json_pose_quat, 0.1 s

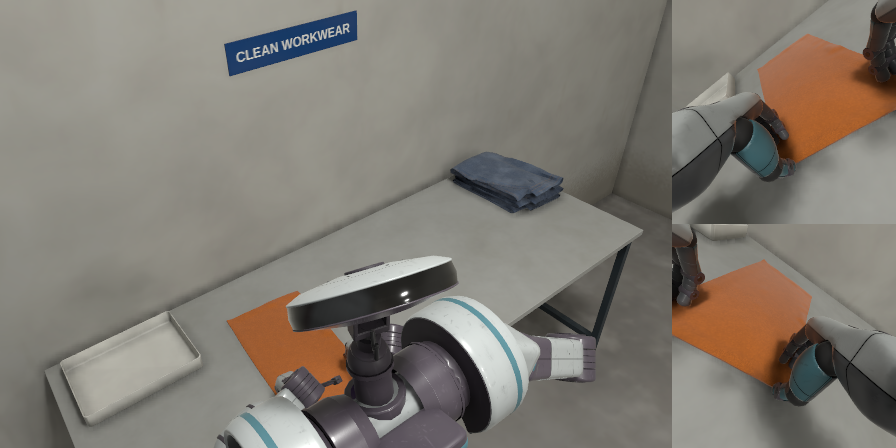R 470 -288 826, 0 1 -100, 100 -5 0, 39, tips 22 29 153, 30 88 155, 6 88 155. L 481 -65 827, 0 0 -100, -100 5 0, 39, tips 21 -28 154, 30 -87 154, 6 -88 155. Base. Camera -426 368 2176, 68 -45 -58, -58 -81 -4
{"right": {"position": [0.470, -0.288, 0.826], "rotation": [0.002, -0.724, -0.690, -0.004], "gripper": 0.039, "thumb": [0.022, 0.029, 0.153], "index": [0.030, 0.088, 0.155], "middle": [0.006, 0.088, 0.155]}, "left": {"position": [0.481, -0.065, 0.827], "rotation": [0.003, 0.688, -0.725, 0.000], "gripper": 0.039, "thumb": [0.021, -0.028, 0.154], "index": [0.030, -0.087, 0.154], "middle": [0.006, -0.088, 0.155]}, "base": [0.000, 0.000, 0.000]}

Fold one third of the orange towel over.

{"right": {"position": [0.470, -0.288, 0.823], "rotation": [0.002, -0.723, -0.691, -0.004], "gripper": 0.038}, "left": {"position": [0.481, -0.065, 0.824], "index": [0.030, -0.088, 0.155]}}
